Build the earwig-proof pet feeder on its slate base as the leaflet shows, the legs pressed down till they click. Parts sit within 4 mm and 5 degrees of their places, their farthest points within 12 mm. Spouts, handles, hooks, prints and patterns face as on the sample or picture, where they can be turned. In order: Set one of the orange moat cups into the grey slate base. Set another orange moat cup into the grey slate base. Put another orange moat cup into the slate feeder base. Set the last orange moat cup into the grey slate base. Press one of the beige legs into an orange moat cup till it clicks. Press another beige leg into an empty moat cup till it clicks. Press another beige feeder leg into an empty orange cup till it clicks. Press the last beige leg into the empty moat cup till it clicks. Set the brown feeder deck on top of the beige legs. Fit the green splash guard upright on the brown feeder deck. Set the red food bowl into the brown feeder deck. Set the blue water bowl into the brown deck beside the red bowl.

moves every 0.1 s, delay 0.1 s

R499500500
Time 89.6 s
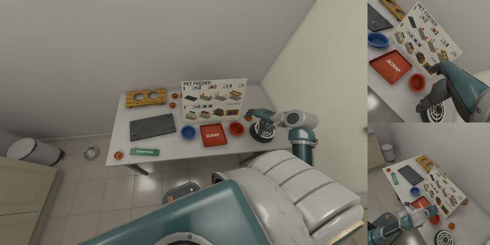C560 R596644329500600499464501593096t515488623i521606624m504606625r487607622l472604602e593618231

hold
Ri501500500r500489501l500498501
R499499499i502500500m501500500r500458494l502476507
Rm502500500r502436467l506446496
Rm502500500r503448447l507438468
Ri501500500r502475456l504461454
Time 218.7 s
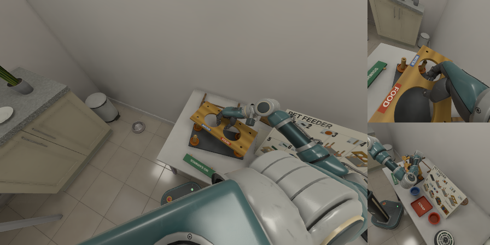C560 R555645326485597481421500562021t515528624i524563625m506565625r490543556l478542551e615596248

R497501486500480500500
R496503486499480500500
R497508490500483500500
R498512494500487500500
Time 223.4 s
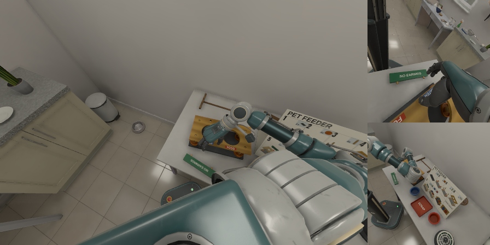C560 R537646298505599489406501466066t515506624i524587625m507587625r490541565l479540558e616592261

R480514472503480502500r500499501
R481517473502480502500
R484521475502481502500
R487526480502481502500
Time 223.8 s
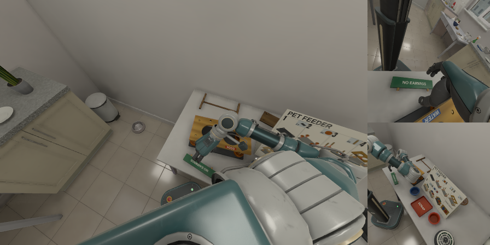C560 R529652287505600494419500441066t515506624i524587625m507587625r490540566l479540559e613597264

R490530484503480502500
R494533490503480503500
R497534494502481503500
R499531497501486502500
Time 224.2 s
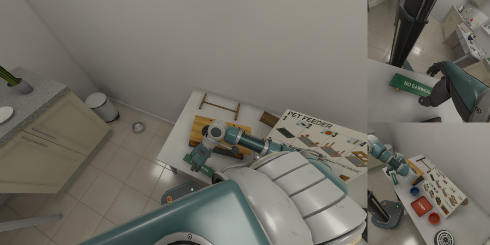C560 R526664282502600498438500422066t515506624i524587625m507587625r490540566l479540559e607605265

R499524499501491501500
R500514499501496500500
hold
R499500499500500500500
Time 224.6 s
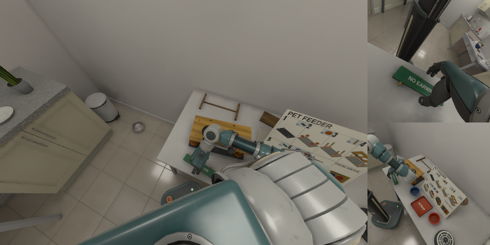C560 R526673282501600499447500415066t515506624i524587625m507587625r490540566l479540559e603609266

hold
hold
R499505500t500505500i500495500m500495500
R499510500
R499512500i500495500m500495500
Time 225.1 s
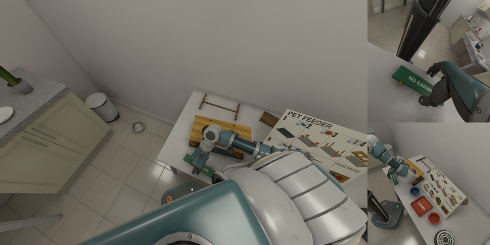C560 R526674282500600499447499415062t515508625i524585625m507585625r490540566l479540559e603609266

R499510500t500504500i500495500m500495500
R499507500t500504500i500495500m500495500
R499505499t500504500i500495500m500495500
Rt500504500i500495500m500495500
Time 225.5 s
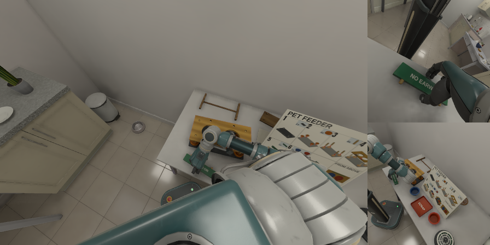C560 R526678282500600499447499415051t515513625i524579625m507579625r490540566l479540559e602611265

Rt500504500i500495500m500495500
Rt500504500i500495500m500496500
Rt500504500i500495500m500496500
Rt500504500i500495500m500496500
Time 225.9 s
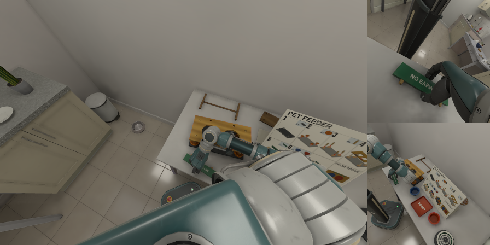C560 R526678282500600499447499415041t515517625i524573625m507573625r490540566l479540559e601611265

Rt499500500i499500500m500495500
Rt500504500i499498500m500499500
Rt501511498i499496499m500498499r500501498l500500498
Rt501517497i499493498m499496498r500500497
Rm499494498l500500497
Rt501515497i499491498m499492498r500500497
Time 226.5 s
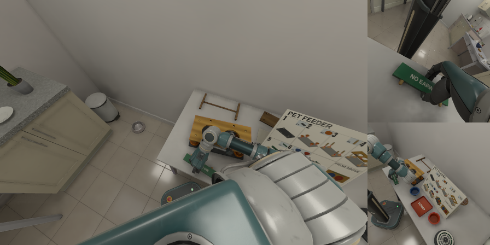C560 R526678282500600499447499415038t515519624i524572625m507572625r490540564l479540558e602611265

R499494499m500492498r500500497l501501498
R499485499l501501498
R499474499r500500497l501501498
R499464500e510489504
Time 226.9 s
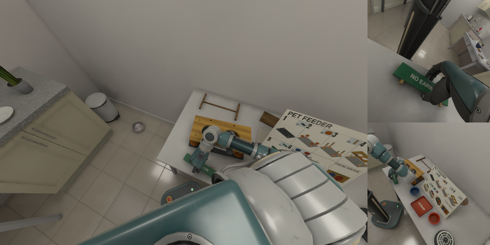C560 R526676282500600499447499415038t515519624i523571625m506571625r490540561l479540555e602610266

R500454501500502501500r500501497l500500498e512485505
R501448504500506501500
R504446510500511500500r500501498l500500498
R506448517499515500500
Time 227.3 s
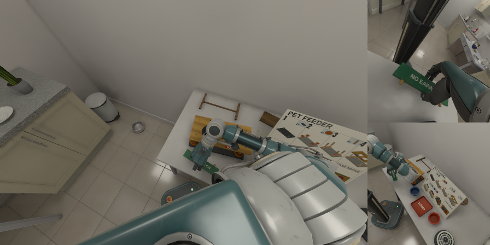C560 R526659283499600499444499417038t515519624i523571625m506571625r490541558l479541553e607604268

R508452524499518500500
R510457530499520500500r499501499l500501499e516472502
R512462536500520500500e513476501
R514466540500520500500e511480500
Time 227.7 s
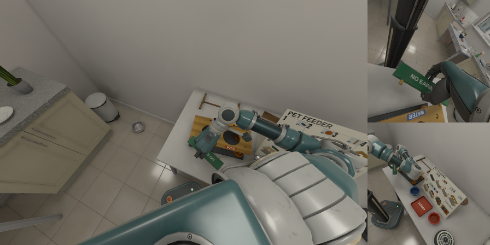C560 R529640292500600499427499432038t515519624i523571625m506571625r490541557l479541552e613593271

R516469542500520500500
R519472543500520500500
R523476541500519500500
R530480537500519501500
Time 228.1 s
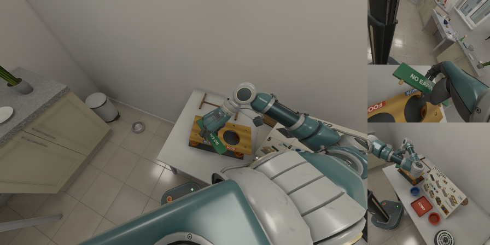C560 R536627308499600499411499454038t515519624i523571625m506571625r490542556l478542551e616586271

R537489528500519501500
R545502516501519500500
R548514502500519499500
R547523490500520499500
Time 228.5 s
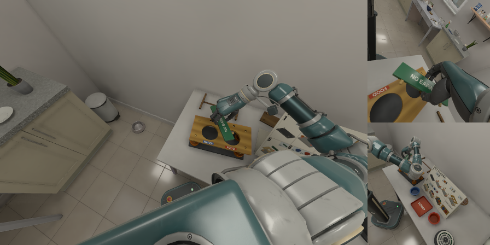C560 R550623321498600499402497479038t515519624i523571625m506571625r490542556l478542551e617588264

R544528483500520499500
R542531480500519499500
R538533482500518499500
R531534485500516499500
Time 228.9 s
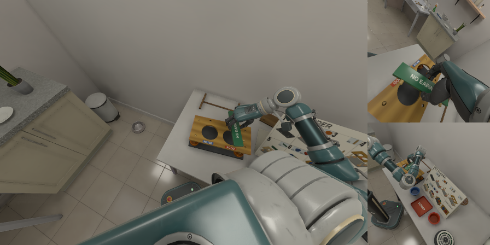C560 R568633317497600499400498506038t515519624i523571625m506571625r490542556l478542551e614598242

R521531490500513499500
R509527495500508499500
R501519499500504500500
R498509500
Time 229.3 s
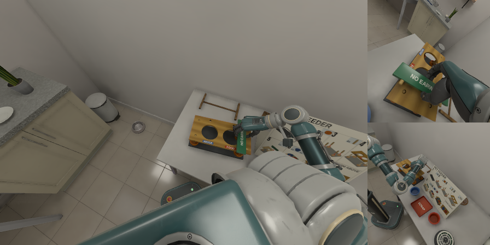C560 R578645313498600500403498525038t515519624i523571625m506571625r490542556l478542551e608602230

hold
hold
hold
R499503500501500499500
R498506501501499499500
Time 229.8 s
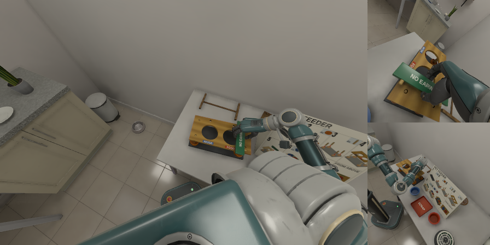C560 R577647313498600500403498526038t515519624i523571625m506571625r490542556l478542551e608603230

R498508500
R498507500
R499505500
R499503500
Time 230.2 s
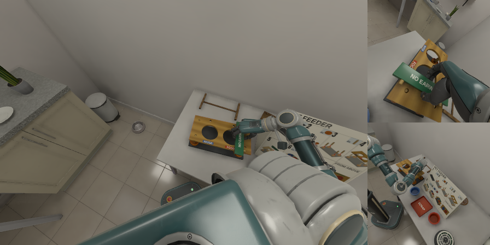C560 R577650313498600501403498525038t515519624i523571625m506571625r490542556l478542551e607604230

hold
hold
hold
R499500500t500508499i500496500m500496499
Rt500501500i500499500m500499500
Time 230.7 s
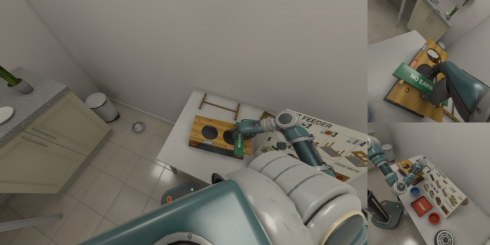C560 R577651313498600501403498525038t515519624i523571625m506571625r490542556l478542551e607604230

Rt500499500i500501500m500501500
Rt500498500i500502500m500502500
Rt500498500i500502500m500502500
Rt500498500i500503500m500503500
Rt500495500i500506500m500507500r500499504l500498502
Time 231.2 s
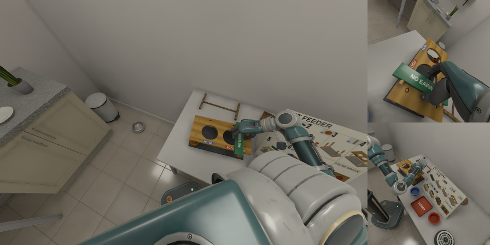C560 R577651313498600501403498525043t515516624i524574625m506574625r490542556l478542551e607604230

Rt500497500i500506500l501497503
Rr500497504l500499504
Ri500502500r500499505l500499503
R499500499500500498500l500500502
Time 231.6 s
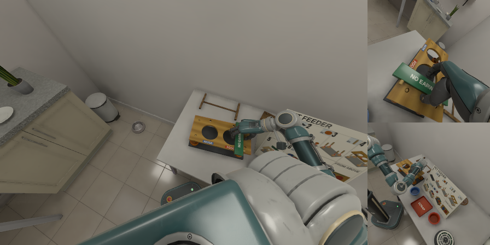C560 R577651313498600501403498525053t515513624i524580625m506580625r490540561l478540555e607604230

R499501500499500496500r500501503l501500502
R498501500497499492500r500500502
R497500501496499487500r500500502l501500502
R495499501495500482500t500501500l500500502
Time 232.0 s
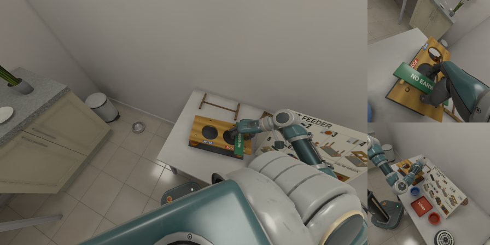C560 R578651313506600498403506524053t515512624i524580625m506581625r490540565l479539557e608603231

R494499501495500480500
R494499501495500480500l500500502
R494500501495500481500
R494501500494500481500
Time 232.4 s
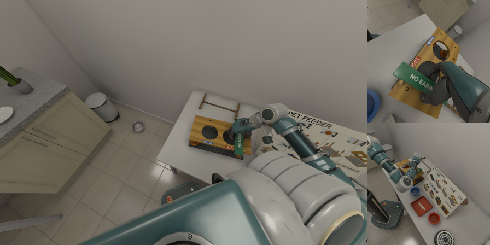C560 R577651313532594492408533523052t515513624i524580625m506581625r490540566l478539559e613598239

R495501500494500481500
R497501500495500481500
R498502500495500481500
R499503500495500480500
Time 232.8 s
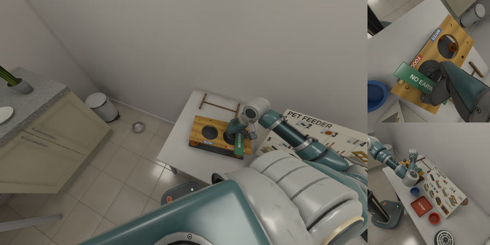C560 R577651313556582485421558520052t515513624i524580625m506581625r490540566l478539560e617593252

R500502499495500480500
R501500499495500481500
R502499498495500481500
R502499498496500485500
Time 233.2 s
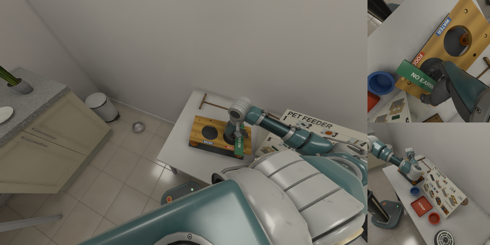C560 R578651313576563481439578515052t515513624i524580625m506581625r490540566l478539560e616590266

R500499498498500492500
hold
hold
hold
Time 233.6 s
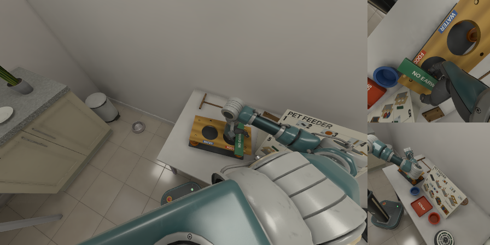C560 R579651313582554479448584513052t515513624i524580625m506581625r490540566l478539560e613593271

Rt500503500i500497500m500497500e502495503
R498499499t500505500i500495500m500495500
Rt500505500i500495500m500495500e503491506
R497499500t500505500i500495500m500495500
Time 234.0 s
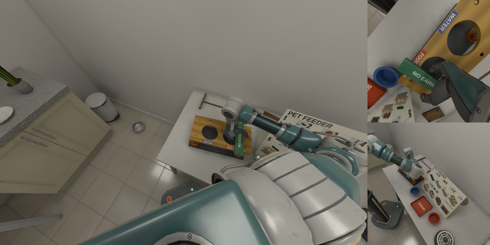C560 R579650313582554479448584513046t515516624i524577626m506577625r490540566l478539560e614591272

R498498500t500504500i500495500m500495500e501493505
R497499499t500504500i500495500m500495500e501496502
R498498499t500504500i500494500m500495500
R498499499t500504500i500494500m500495500
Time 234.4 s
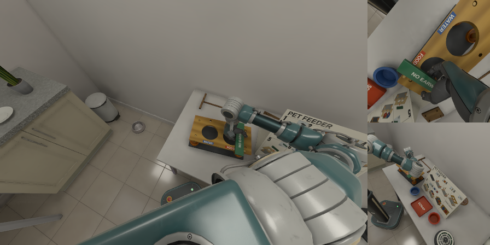C560 R578650313582554479448584513035t515521624i524571626m506571625r490540566l478539560e614590274

R498498500t500504500i500494500m500495500
R497499499t500505500i500494500m500495500
R497499499t500505500i500494500m500495500
R497499499t500505500i500494500m500494500
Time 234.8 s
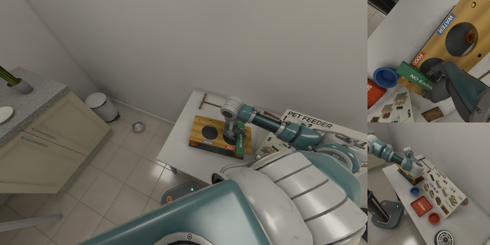C560 R577650313582554479448584513024t515526625i524564626m506565626r490540566l478539560e614590274

R498498500t500505500i500493500m500494500
R498498499t500505500i500493500m500494500
R498498499t500505500i500493500m500494500
R498499499t500505500i500492499m500494500
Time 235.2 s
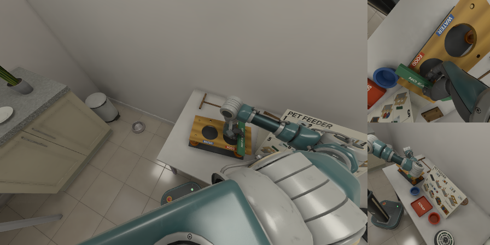C560 R577649313582554479448584513011t515532625i524557626m506558626r490540566l478539560e613590274

R498499499t500501500i499497499m500494500
Rt500506498i499495498m500498498
Rt501513496i498494498m499496497r500501498l501500498
Rt502520493i498491497m499494496r500500497
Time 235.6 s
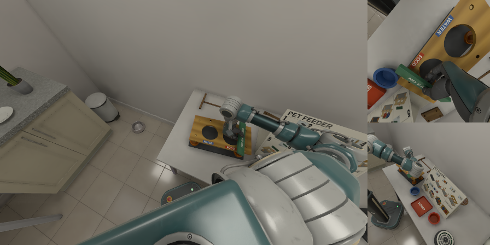C560 R576649313582554479448584513008t515532625i524554626m507555626r490540566l478539560e613591274

Rt502519493i497490496m499493496l501500497
Rt502519494i497489496m500492496r500500497
Rr500500497l501500497
R499494499
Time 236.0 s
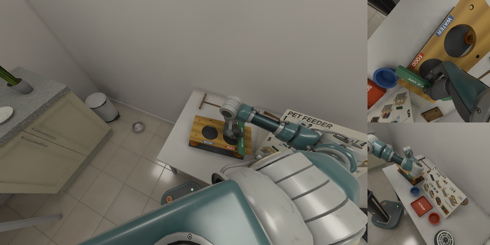C560 R576649313582554479448584513006t515534624i524555626m506555625r490540562l479539557e613591274

R499485500500501500500r500500497l500500498e506482508
R498479502501507504500l500500498e510474507
R498479506503515509500
R496483509505522514500r500501498l500501498
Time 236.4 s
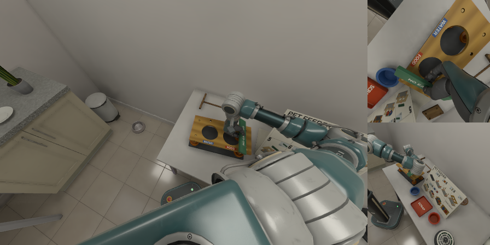C560 R576644314579557475446582517006t515534625i524554626m507555625r490540559l479539554e615586276

R495485512507525515500
R493489513509525514500
R493491513510525513500r500501499l500501499
R493493513510524512500
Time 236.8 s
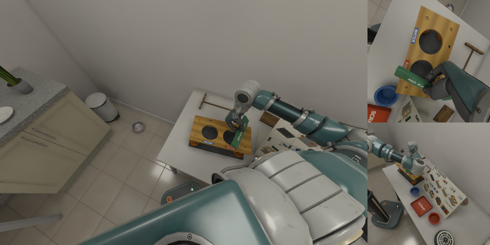C560 R573639318555573459441568543006t515534625i524554626m507555625r490541558l479540552e618580273

R493494512511524512500
R493495512512524510500r499501499l500501499
R493496511513525509500
R492496512514525508500
